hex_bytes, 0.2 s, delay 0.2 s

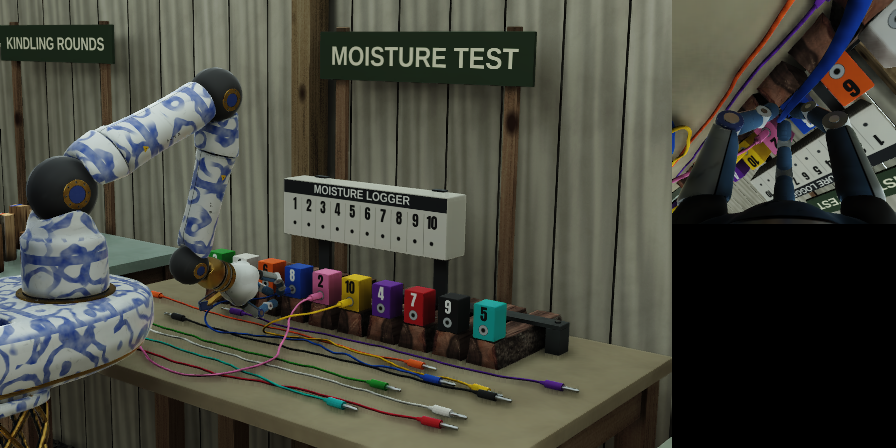R -127 515 2003, 58 41 71, 7 -89 45, 15, tips 0 -16 147, 13 8 147, -13 8 147. Base. Camera 1364, 0 18 98, 100 -1 0

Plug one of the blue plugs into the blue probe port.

7F7817826800800800FFF8007FC7F47FA8057F67F98057F6800800800
